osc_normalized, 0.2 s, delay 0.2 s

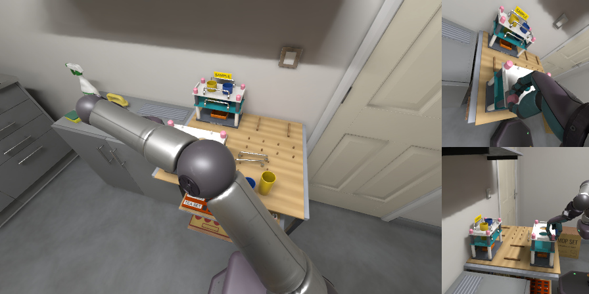R 384 535 1045, 2 -3 -100, 86 -50 3, 15, tips 15 30 124, 24 59 125, 6 61 125, -10 43 56, -22 42 51. Base. Camera 17 179 1516, 64 19 -75, 28 -96 0

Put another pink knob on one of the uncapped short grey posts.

[0.000, 0.000, 0.000, 0.000, 0.000, 0.000, 1.00, 0.004, -0.006, 0.005, 0.000, 0.000, 0.000, 0.000, 0.000, 0.000, 0.000, 0.000, 0.000, 0.000, 0.000, 0.000, 0.000, 0.000, 0.000]
